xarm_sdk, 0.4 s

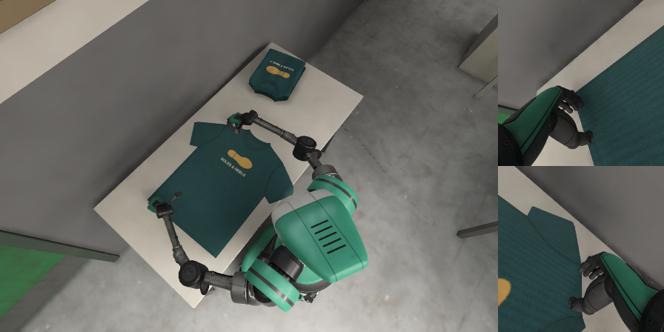R 683 -367 855, 0 0 -100, 100 0 0, 52, tips 15 13 124, 21 81 126, 4 81 125, -12 81 122, -28 83 109. L 684 235 843, 0 0 -100, -100 0 0, 52, tips 15 -14 124, 21 -80 125, 4 -80 125, -12 -81 122, -28 -83 109. Base. Camera 100 247 2248, 24 -31 -92, -79 -62 0
right.set_servo_cartesian([682.5, -366.5, 854.9, 180.0, -0.2, 90.1])
right.set_gripper_position(464)
right.move_thumb(15.2, 13.3, 124.3)
right.move_index(20.9, 80.7, 125.5)
right.move_middle(4.2, 80.7, 125.3)
right.move_ring(-12.1, 81.1, 121.6)
right.move_little(-27.8, 83.3, 109.1)
left.set_servo_cartesian([684.0, 234.6, 843.2, -179.9, 0.2, -90.0])
left.set_gripper_position(457)
left.move_thumb(15.2, -13.8, 124.2)
left.move_index(21.0, -80.2, 125.5)
left.move_middle(4.2, -80.4, 125.4)
left.move_ring(-12.1, -81.1, 121.5)
left.move_little(-27.5, -83.1, 109.2)
base.move(0.0, 0.0, 0.0)

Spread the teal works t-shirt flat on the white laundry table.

right.set_servo_cartesian([686.3, -364.6, 832.5, 179.7, -0.6, 89.6])
right.set_gripper_position(465)
right.move_thumb(15.1, 13.0, 124.3)
right.move_index(20.9, 80.6, 125.6)
right.move_middle(4.2, 80.6, 125.3)
right.move_ring(-12.2, 81.1, 121.6)
right.move_little(-27.9, 82.9, 109.0)
left.set_servo_cartesian([687.6, 237.6, 828.9, -179.8, 0.2, -90.0])
left.set_gripper_position(458)
left.move_thumb(14.8, -13.0, 124.2)
left.move_index(21.7, -80.5, 125.5)
left.move_middle(4.3, -80.6, 125.4)
left.move_ring(-12.2, -81.7, 121.5)
base.move(-0.1, 0.0, 0.0)
